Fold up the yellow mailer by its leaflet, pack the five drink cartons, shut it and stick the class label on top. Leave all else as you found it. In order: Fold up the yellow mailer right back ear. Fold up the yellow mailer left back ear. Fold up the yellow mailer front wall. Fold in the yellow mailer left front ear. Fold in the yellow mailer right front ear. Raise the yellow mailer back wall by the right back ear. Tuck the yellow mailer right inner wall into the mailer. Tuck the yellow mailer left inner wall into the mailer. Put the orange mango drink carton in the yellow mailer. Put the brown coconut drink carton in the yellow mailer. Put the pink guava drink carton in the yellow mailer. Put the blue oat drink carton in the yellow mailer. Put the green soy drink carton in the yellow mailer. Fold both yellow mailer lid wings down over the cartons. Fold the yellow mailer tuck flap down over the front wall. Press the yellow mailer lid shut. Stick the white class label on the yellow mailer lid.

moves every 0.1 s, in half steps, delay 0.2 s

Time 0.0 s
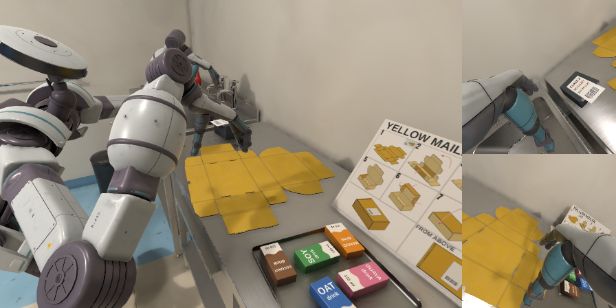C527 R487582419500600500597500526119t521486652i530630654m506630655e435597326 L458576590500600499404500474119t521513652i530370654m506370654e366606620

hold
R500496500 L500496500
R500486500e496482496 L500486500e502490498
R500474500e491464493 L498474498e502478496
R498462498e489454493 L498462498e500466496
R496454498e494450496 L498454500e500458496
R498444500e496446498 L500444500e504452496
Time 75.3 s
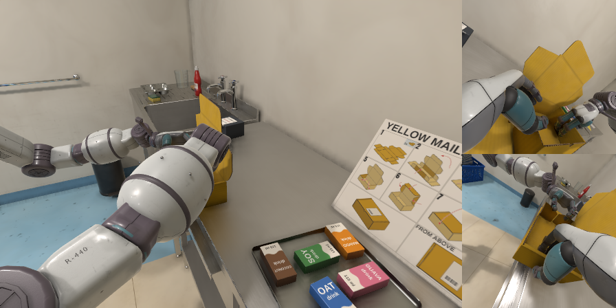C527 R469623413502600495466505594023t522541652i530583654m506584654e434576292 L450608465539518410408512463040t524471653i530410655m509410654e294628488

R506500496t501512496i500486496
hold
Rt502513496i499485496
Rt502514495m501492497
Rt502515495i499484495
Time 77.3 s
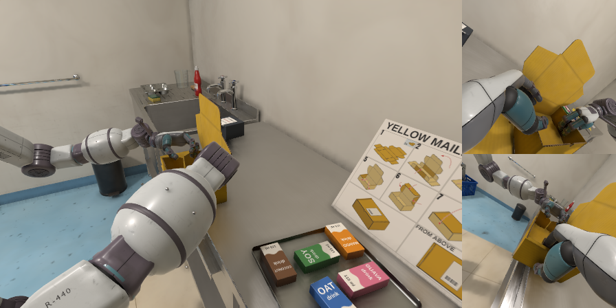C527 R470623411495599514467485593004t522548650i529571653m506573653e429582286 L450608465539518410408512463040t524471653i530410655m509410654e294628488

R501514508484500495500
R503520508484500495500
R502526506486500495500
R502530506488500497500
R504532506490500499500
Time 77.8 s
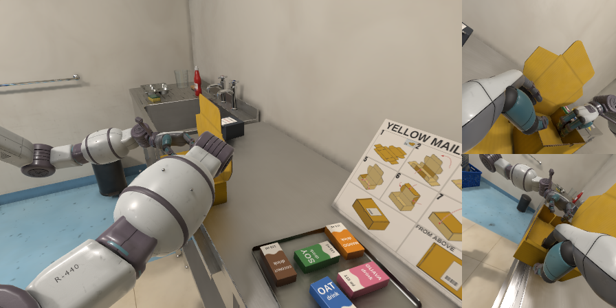C527 R470623411501600500466501594004t522547651i529571653m505572652e432577290 L450608465539518410408512463041t524471653i530410655m509409654e295628488

R504532504
R504532502496500500500
hold
hold
R504522502t502513496i500492498m500498500
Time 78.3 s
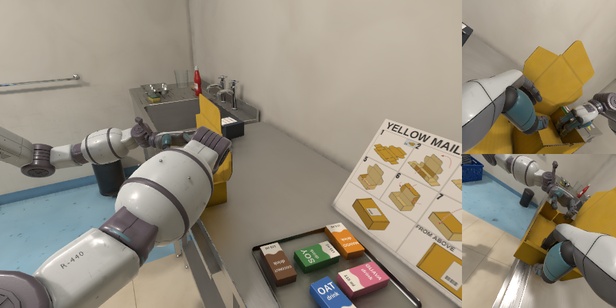C527 R470624411502600496467505594004t522547651i529570652m506572652e433576291 L449608465539518410408512463041t524471653i530410655m509409654e295628488

R504514500t500503499i500498499m500499500
R504506500t500499500i500501500m500501500
R504500500
R504498504t500499500m500501500
R505498508i500500499m500501500
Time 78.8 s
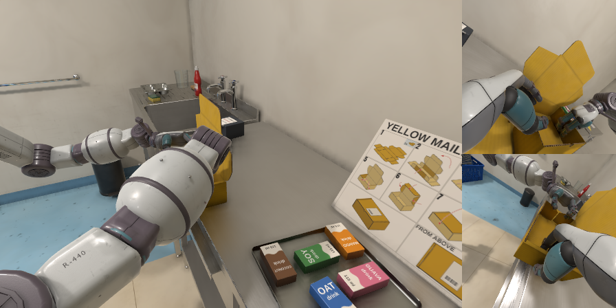C527 R470624411502600495466505594008t522545651i529572653m505574652e433576291 L450608465539518410408512463041t524471653i530410655m509409654e294628489

R505500512t500497500i500503500m500504500
R505502512t500489501i500510501m500509501
R505502512498500500500t500483502i500515502m500513502
R505502512t500480502i500516502m500514502
R505504512t500485501i500514501m500513501
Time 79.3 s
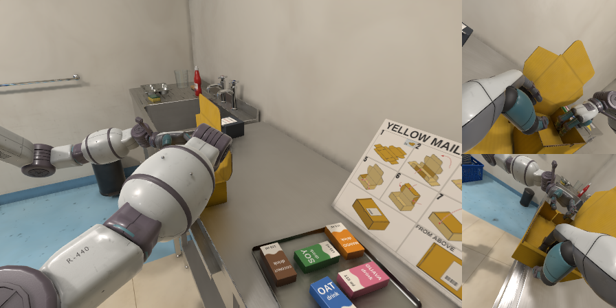C527 R470623413502600494467506594027t522534652i529581654m505582653e434575293 L450608465539518410408512463041t524471653i530410655m509410654e294628488

R507504512t500489500i500512500m500513500
R507504512m500508500
R505504512
R503504512498500500500
R503504510
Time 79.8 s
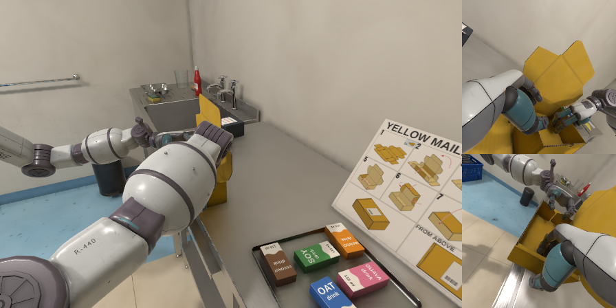C527 R471623416502600494467506594061t522517653i529599654m505599654e435575296 L450608465539518410408512463041t524471653i530410655m509410654e294628488

R504514506
R504526502
R504530502
R504528502
R504526502
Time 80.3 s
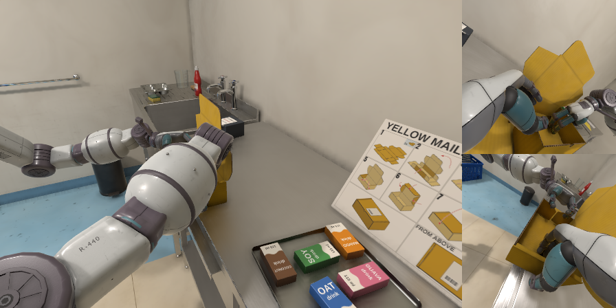C527 R471625417502600494467506594061t522517653i530598654m505599654e434577298 L450608465539518410408512463041t524471653i530410655m509410654e294628488

R504526500i500502501
R504524500496500498500i500503501m501502501
hold
Ri500504501 L504514500
Ri500505501m500502501 L504472500m497501500
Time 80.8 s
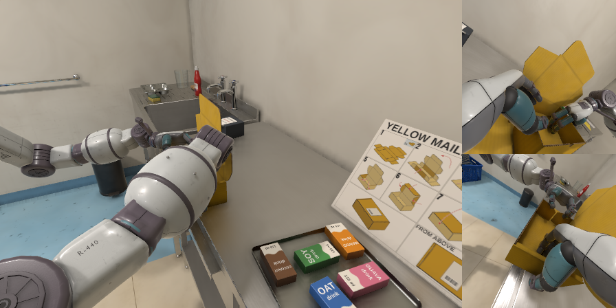C527 R471625417502600496466505594060t522517653i530597654m506598654e434577297 L450608465539518410408512463041t524471653i530410655m509409654e295628488

Rm500503501 L500428504500502504500t498504500i500499500m499500500e505464542
L490416523520514495500i500498500m499499500e514448555
Ri499506501 L475438540543528485500
Ri499506501 L467456548555536482500
Ri499507501m499503501 L467460548557538482500
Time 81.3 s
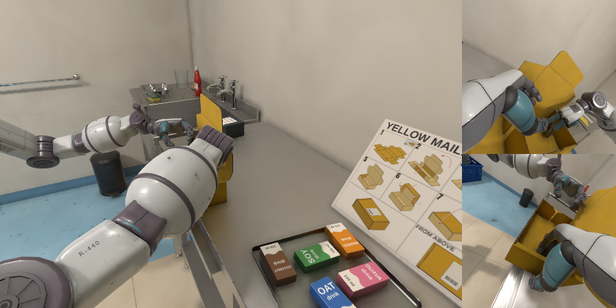C527 R471625417502600496466504594061t522517653i530597654m506599654e434577297 L446594468531531410405520475045t521475653i530409655m506409654e297619498

L467462546559538480500
Ri499508501m499504501 L465464545559538480500
R502526500 L465464545557538480500
Ri499508501 L465472545557538478500
Ri499508501 L469494542550542472500
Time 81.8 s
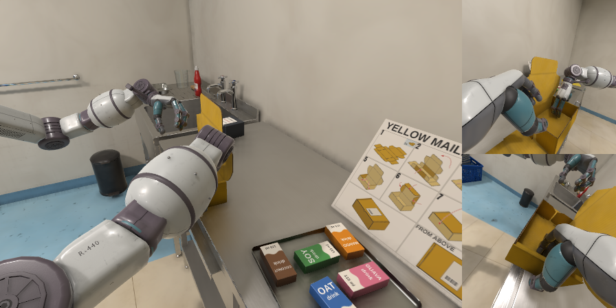C527 R471625417502600496466504594061t522517653i530598655m506599654e434577297 L434584481513574434413540528046t521475653i530409655m506409654e303603511

Ri499509501m500503501 L473520538544544467500
L478546536535548459500
L479564540527548458500
L475586546516536467500
Ri499510500 L472604552506522476500
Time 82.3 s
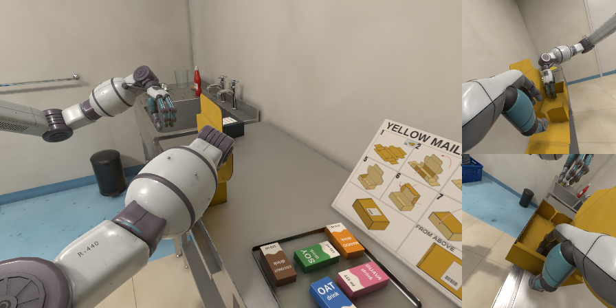C527 R471625417501600496466504594062t522517653i530598655m506600655e434577297 L426593492522587456448548571046t522475653i530408655m506409654e305600512

L470610556497510484500
L472604554491502493500
Rm500502500 L482566535492500497500e479514493
Ri498511500 L497528514
hold
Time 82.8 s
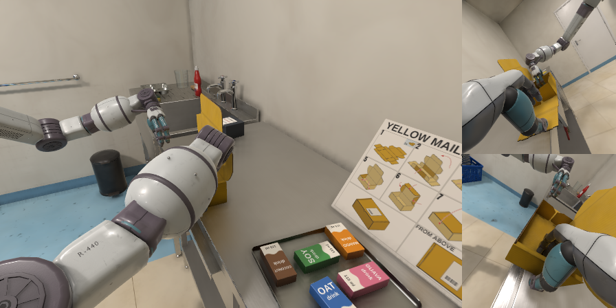C527 R471625417502600496466504594061t522517653i530597655m506599654e434577297 L420615503529582451459557571046t522475653i530409655m506409654e298608508

hold
Ri498511501m500501501
hold
hold
Ri499512500 L504506506
hold
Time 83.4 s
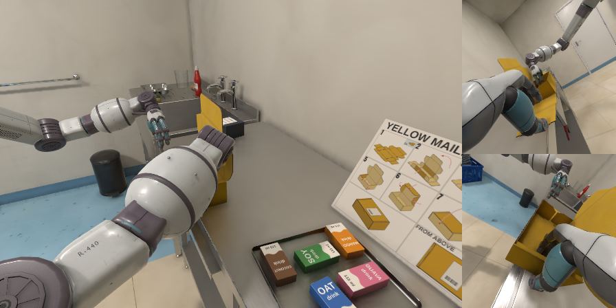C527 R471625417501600496466504594062t522517653i530598655m505600655e434577297 L420615503529583451458556571046t521475653i530408655m506409654e298607508

Rm501500500
Ri499512500 L502504502
Ri499512500
L502526500t500497501i500504500m500503500
L502566494500498502500t500496501i500505500m500505500
L506572474t500496500i500505500m500505500
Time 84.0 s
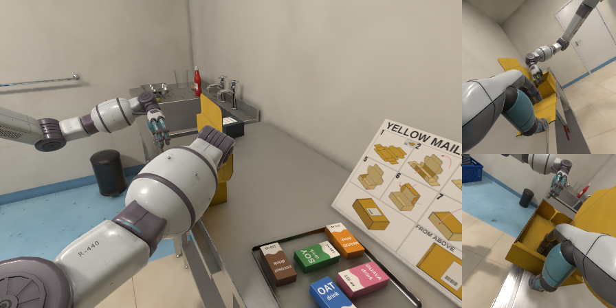C527 R471625417501600496466504594063t522517653i529600654m506600654e434577297 L420617503529583452458556571045t522475653i530409655m506409654e298608508

L518536447t500497500m500501500
Ri499510500 L526484444500500498500t500489498i500507499m500503499
L524440466498502498500t499500500i500501500m501500500
Ri500509501m499499501 L525414484496504498500t500495499i500504499m500503500
L535412486496506498500t500503501i500497501m500500501e545472513
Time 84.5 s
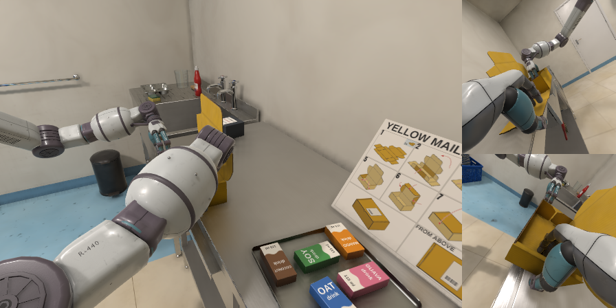C527 R471625417501600496466504594063t522517653i529601654m506600654e434577297 L423622493529583452458556571031t522467653i530417654m506414654e299612504

Ri500508501e502496504 L545420479496508498500i500498500e557472508
L552424468496508498500t500502500e566474501
L557432456494508498500e568480491
L558442446494508496500e567486485
L554454440494506496500t499498500
